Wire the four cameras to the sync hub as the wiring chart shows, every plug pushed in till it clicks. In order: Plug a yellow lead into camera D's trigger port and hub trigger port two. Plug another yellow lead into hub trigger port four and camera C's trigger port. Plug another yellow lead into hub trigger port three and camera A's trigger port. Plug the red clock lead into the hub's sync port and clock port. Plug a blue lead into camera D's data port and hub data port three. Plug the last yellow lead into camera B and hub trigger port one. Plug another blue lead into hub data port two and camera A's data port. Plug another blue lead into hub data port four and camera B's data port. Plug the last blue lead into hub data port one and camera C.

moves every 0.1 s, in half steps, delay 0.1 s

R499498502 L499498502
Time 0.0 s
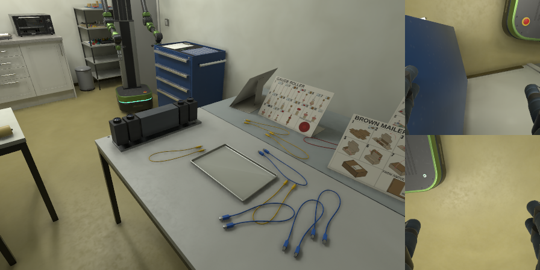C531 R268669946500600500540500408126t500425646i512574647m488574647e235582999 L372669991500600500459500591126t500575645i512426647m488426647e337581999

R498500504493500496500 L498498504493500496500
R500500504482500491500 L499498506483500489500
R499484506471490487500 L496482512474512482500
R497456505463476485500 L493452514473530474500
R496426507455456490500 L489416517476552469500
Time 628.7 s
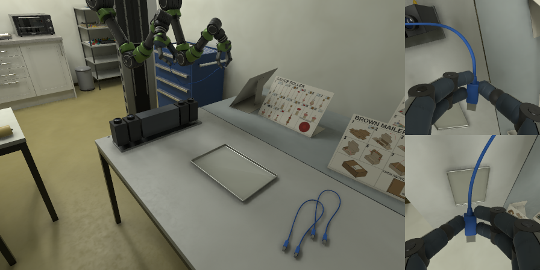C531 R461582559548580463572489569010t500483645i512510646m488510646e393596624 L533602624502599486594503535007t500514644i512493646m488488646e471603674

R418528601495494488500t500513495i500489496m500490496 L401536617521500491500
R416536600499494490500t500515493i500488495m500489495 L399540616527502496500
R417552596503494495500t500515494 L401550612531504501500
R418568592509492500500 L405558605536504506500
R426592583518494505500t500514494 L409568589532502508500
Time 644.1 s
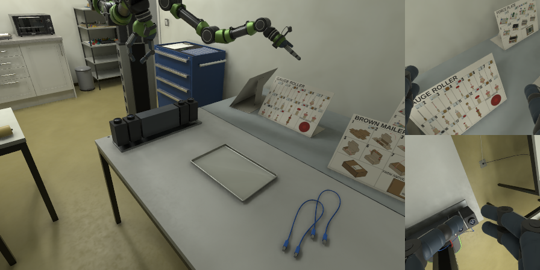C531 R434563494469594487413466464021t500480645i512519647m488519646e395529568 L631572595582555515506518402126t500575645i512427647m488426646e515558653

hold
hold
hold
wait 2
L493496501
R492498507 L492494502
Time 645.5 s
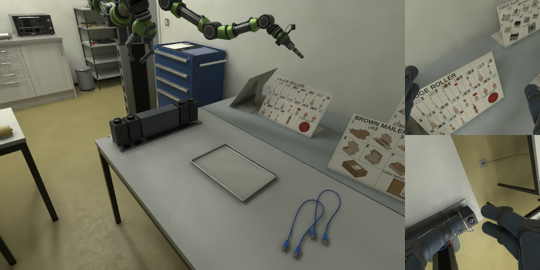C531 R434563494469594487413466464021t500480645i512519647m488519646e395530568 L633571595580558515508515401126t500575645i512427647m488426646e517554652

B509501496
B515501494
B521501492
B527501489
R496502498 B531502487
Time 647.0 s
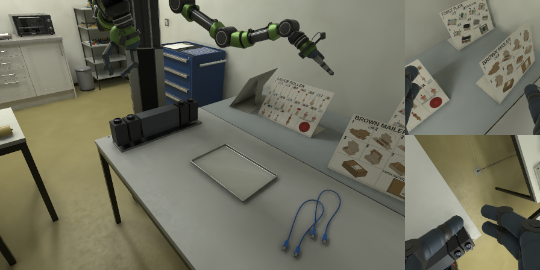C531 R428563444467594492409466477021t500480645i512519647m488519646e400530523 L639571514581558503493515401126t500575645i512427647m488426646e533554588

B543502482
B540502483
L494494505 B537502484
B533502486
B528501489
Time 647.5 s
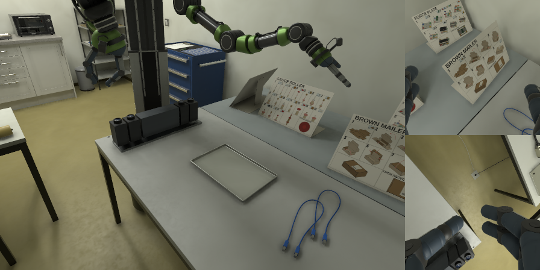C531 R423563423467594494407466483021t500480645i512519647m488519646e400530503 L638571478581558498487515402126t500575645i512427647m488426646e537555559

B523501491
B517501493
B511501495
B505500498
hold
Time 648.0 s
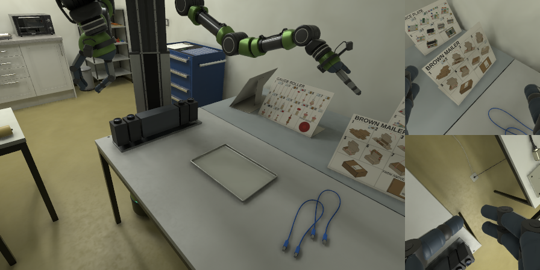C531 R420564412466594495407466486021t500480645i512519647m488519646e400531493 L637571461581558496484515403126t500575645i512427647m488426646e539555545

hold
hold
hold
hold
hold
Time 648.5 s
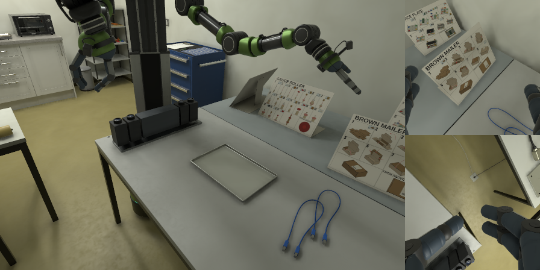C531 R420563412466594495407466486021t500480645i512519647m488519646e400530493 L637571461581558495483515403126t500575645i512427647m488426646e539554545

hold
hold
hold
R497500505 L495498503
R497506503e500494498 L496504501e501498496
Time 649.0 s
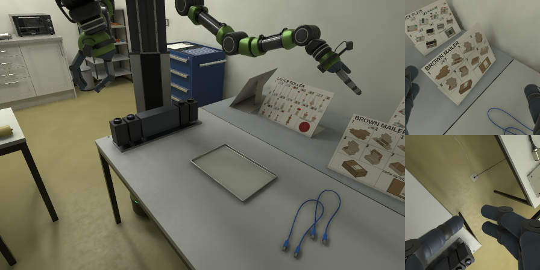C531 R420563412466594495407466486021t500480645i512519647m488519646e400530493 L637571460581558495483515403126t500575645i512427647m488426646e539554545

R497514503e500502498 L496512501e501506496
R495522505e500512498 L497520503e501516496
R495530505e500520498 L497526503e501522496
R497538505e500528498 L497534503e501530496
R497544505e500534498 L495542503e501538496
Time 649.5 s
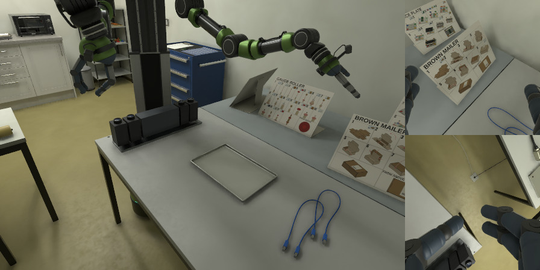C531 R420567412466594495407466486021t500480645i512519647m488519646e400534493 L637575460581558495483515403126t500575645i512427647m488426646e539558545

R497550505e500540498 L495550503e501542496
R497558505e500544500 L495556503e499544498
R497554503e500542500 L497552503e501540496
R497552503e500540498 L497548503e501540496
R497550505e500540498 L497548503e501542496
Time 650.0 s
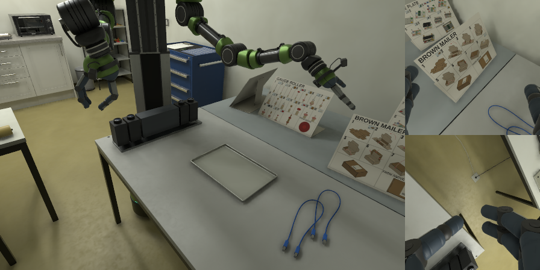C531 R420579412466594495407466486021t500480645i512519647m488519646e400545493 L637586460581558495483515403126t500575645i512427647m488426646e538568545

R497550505e500540498 L495548503e501542496
R495546505e500538498 L495544503e501540496
R495546503e500536498 L496544501e501540496
R495548505e500538498 L498546501e501542496
R497552505e500542498 L497550503e501544496
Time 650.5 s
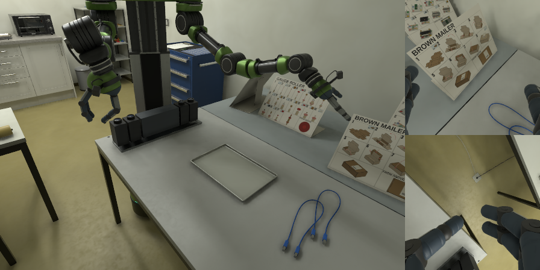C531 R420590412466594495407466486021t500480645i512519647m488519646e400556493 L637597460581558495483515403126t500575645i512427647m488426646e538579545

R497550505e500540498 L497546503e501542496
R497546503e500538498 L497544503e501542496
R497548503e500540498 L495546503e501544496
R497548503e500540498 L495548503e501544496
R497550505e500540498 L495546503e501542496
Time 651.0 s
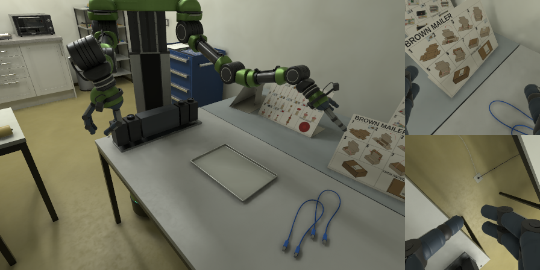C531 R420601412466594495407466486021t500480645i512519647m488519646e400567493 L637608460581558495483515403126t500575645i512427647m488426646e538590545

R497548505e500538498 L498546501e501540496
R497548505e500538498 L498544501e501540496
R497546503e500538498 L497546503e501542496
R497546503e500538498 L497544503e501542496
R497546503e500540498 L497546503e501544496
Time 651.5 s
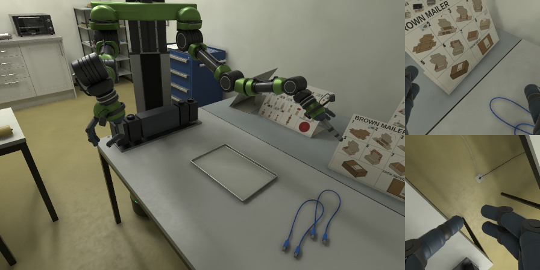C531 R420611412466594495407466486021t500480645i512519647m488519646e400578493 L637618460581558495483515403126t500575645i512427647m488426646e538601545

R497552505e500544498 L497548503e501546496
R497554505e500544498 L497552503e501546496
R497552503e500542498 L496550501e501544496
R497548503e500540498 L496548501e501544496
R497550503e500542498 L496546501e501544496
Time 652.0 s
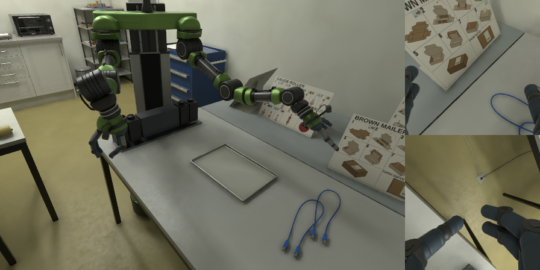C531 R420623412466594495407466486021t500480645i512519647m488519646e400589493 L637631461581558495483515403126t500575645i512427647m488426646e538613545

R497552505e500544498 L497548503e501546496
R497550503e500542498 L497546503e501544496
R497550503e500542498 L497548503e500544498
R497546503e500538498 L497544503e501542496
R497546505e500540498 L498546501e501542496
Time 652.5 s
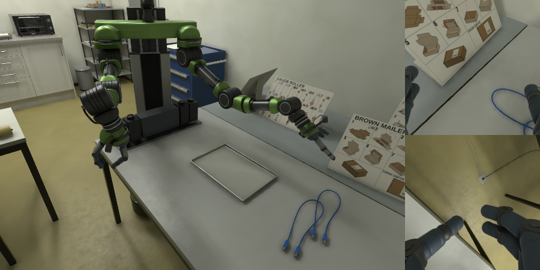C531 R420635412466594495407466486021t500480645i512519647m488519646e400600493 L637642460581558495483515403126t500575645i512427647m488426646e538624545

R497548503e500542498 L498548501e501544496
R497552503e500544498 L498550501e501546496
R497554503e500546498 L497552503e500548498
R497552503e500544500 L497548503e500546498
R497548503e500542498 L497546503e500544498
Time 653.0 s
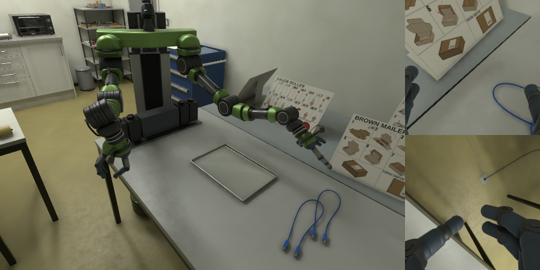C531 R420646412466594495407466486021t500480645i512519647m488519646e400612493 L637653460581558495483515403126t500575645i512427647m488426646e539635545

R497548503e500542498 L498546501e501544496
R497548503e500544498 L498548501e501546496
R497548503e500544498 L496546501e501546496
R497542503e500538498 L496540501e501544496
R497536503e500532498 L498532501e501538496
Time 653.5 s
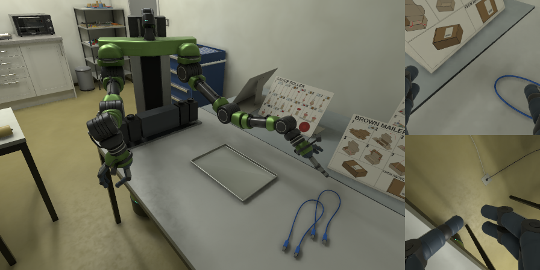C531 R420657412466594495407466486021t500480645i512519647m488519646e400623493 L637665460581558495483515403126t500575645i512427647m488426646e539647545

R497528503e500522498 L497524503e501528496
R497518503 L497518503e500518498
R497510503
hold
hold
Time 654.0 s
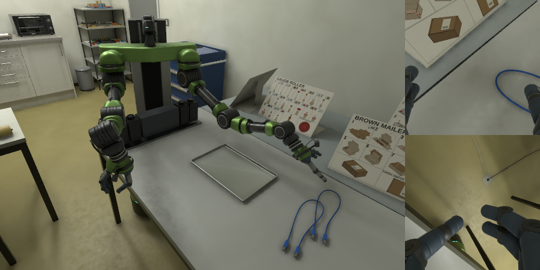C531 R420663412466594495407466486021t500480645i512519647m488519646e400629493 L637670460581558495483515403126t500575645i512427647m488426646e539654544

hold
L488508489500502500500
L480516474500506500500
L463524458500510502500
L452530447500514502500
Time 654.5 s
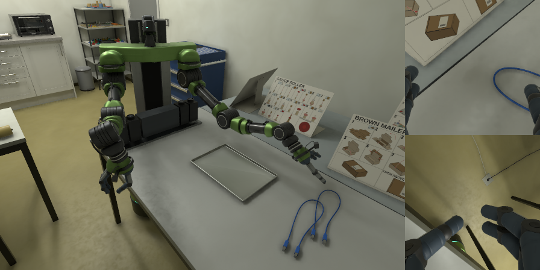C531 R420663412466594495407466486021t500480645i512519647m488519646e400629493 L635672458581559494482515403126t500575645i512427647m488426646e538653544

L441534440500516502500
L441538440500516502500
L451542450500514502500
L464546464500512502500
L480542481500508502500
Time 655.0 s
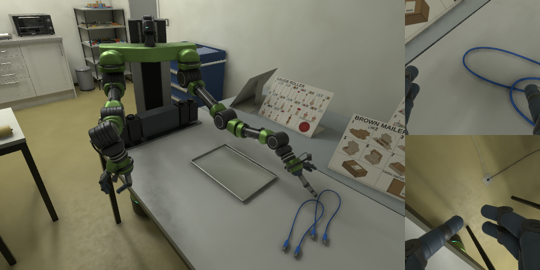C531 R419663412466594495407466486021t500480645i512519647m488519646e400629493 L624680446579560486471515405126t500575645i512427647m488426646e534652540

L489534493500506500500
L494520500500504500500
hold
L497500503
hold
